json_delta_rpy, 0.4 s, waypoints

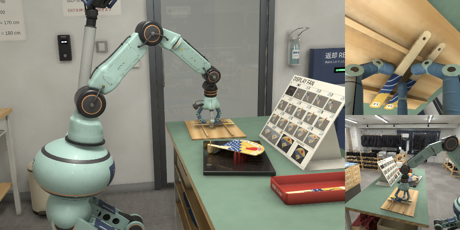R 505 158 17, 1 18 -98, 5 98 18, 34, tips 0 -25 133, 22 13 132, -22 12 132. Base. Camera 115 -1495 452, 12 97 -22, 99 -13 -3

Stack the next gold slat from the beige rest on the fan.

{"arm": {"position": {"x": 0.3, "y": 0.1, "z": -0.8}, "rotation": {"roll": 0.0, "pitch": -0.1, "yaw": 0.5}, "grip": 0.18, "thumb": {"thumb_x": 0.0, "thumb_y": 6.0, "thumb_z": 0.0}, "index": {"index_x": -4.0, "index_y": -2.0, "index_z": 0.0}, "middle": {"middle_x": 4.0, "middle_y": -2.0, "middle_z": 0.0}}, "base": {"forward": 0.0, "left": 0.5, "turn_left": 0.0}}
